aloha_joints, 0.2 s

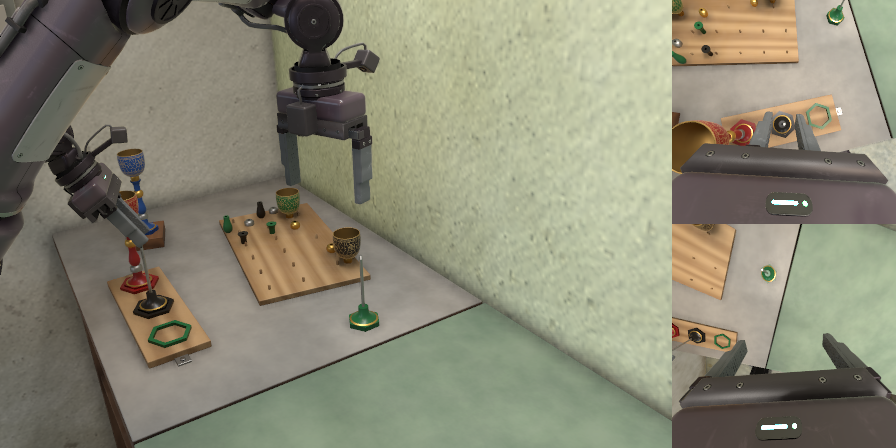R joints 147 28 -144 87 -75 49 132, 526 -263 1112, 0 0 -100, 0 -100 0, 110. L joints 122 51 -118 132 -52 -8 -47, 450 94 977, 41 -31 -86, -60 -80 0, 32. Torso joints 688. Base. Camera -41 -788 1406, 68 61 -42, 65 -76 -6
[2.136, 0.889, -2.055, 2.309, -0.913, -0.135, -0.829, 0.29, 2.557, 0.481, -2.509, 1.514, -1.304, 0.848, 2.303, 1.00, 0.688, 0.000, 0.000, 0.000]

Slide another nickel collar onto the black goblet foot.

[2.218, 0.882, -2.007, 2.242, -0.979, -0.008, -0.801, 0.29, 2.558, 0.476, -2.510, 1.508, -1.306, 0.853, 2.299, 1.00, 0.686, 0.000, 0.000, 0.000]
